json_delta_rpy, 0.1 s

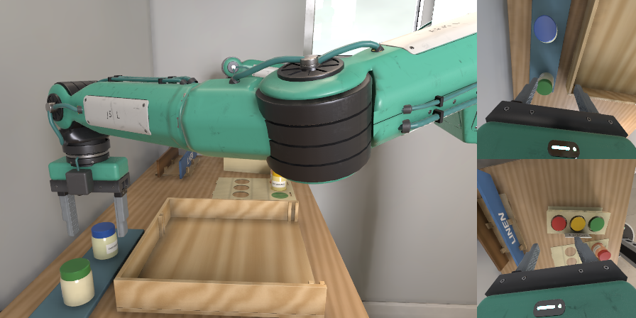R 724 -351 174, -1 -1 -100, -97 -25 1, 73. L 728 392 122, -1 0 -100, -97 -24 1, 75. Base. Camera 353 816 390, 27 -92 -27, -96 -29 1

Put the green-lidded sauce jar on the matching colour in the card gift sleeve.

{"right": {"position": {"x": 0.0, "y": 0.3, "z": 0.1}}, "left": {"position": {"x": 6.0, "y": 15.3, "z": -0.1}}}
